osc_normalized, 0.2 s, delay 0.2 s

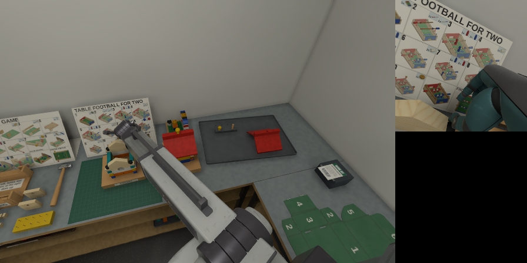R 768 36 173, 16 15 -98, 82 -56 5, 7, tips 12 30 122, 16 68 123, 6 36 87, -9 32 78, -18 32 70. Base. Head -36 46. Camera 20 123 912, 56 -40 -72, -58 -81 0

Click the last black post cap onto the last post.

[-0.022, 0.008, -0.056, 0.000, 0.000, 0.000, 0.48, 0.016, 0.075, -0.002, -0.006, 0.013, 0.001, 0.000, 0.000, 0.000, 0.000, 0.000, 0.000, 0.000, 0.000, 0.000, 0.000, 0.000, 0.000, 0.000, 0.000]
